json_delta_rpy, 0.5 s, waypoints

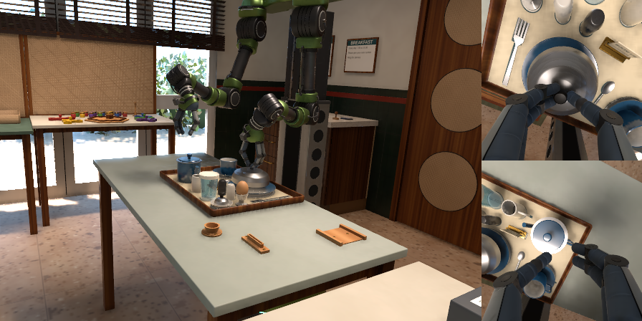R 537 44 207, 13 8 -99, 50 -87 0, 30, tips 0 -24 145, 12 23 147, -12 23 147. L 365 293 113, 0 0 -100, 39 -92 0, 11, tips 0 15 145, 12 -11 146, -12 -14 146. Base. Camera 1122 1476 448, -50 -84 -23, -86 50 5

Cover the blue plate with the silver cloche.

{"right": {"position": {"x": -0.2, "y": 0.0, "z": 0.1}, "thumb": {"thumb_x": 0.0, "thumb_y": 0.8, "thumb_z": 0.1}, "index": {"index_x": 0.0, "index_y": -0.1, "index_z": 0.1}, "middle": {"middle_x": 0.0, "middle_y": -0.1, "middle_z": 0.0}}, "left": {"position": {"x": -2.1, "y": 1.1, "z": -4.1}, "grip": 0.00, "thumb": {"thumb_x": 0.0, "thumb_y": -8.0, "thumb_z": -2.9}, "index": {"index_x": 0.0, "index_y": 6.1, "index_z": -2.5}, "middle": {"middle_x": 0.0, "middle_y": 9.3, "middle_z": -3.3}}}
